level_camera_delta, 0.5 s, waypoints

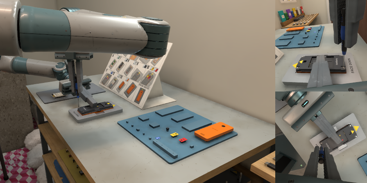R -230 294 872, 0 100 0, 99 0 -13, 13. L -175 363 892, 65 33 -68, -73 0 -69, 0. Base. Camera 402, 0 33 94, 100 0 0

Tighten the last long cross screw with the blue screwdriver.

R498501502500643500488 L500500500501500501500 B500500500
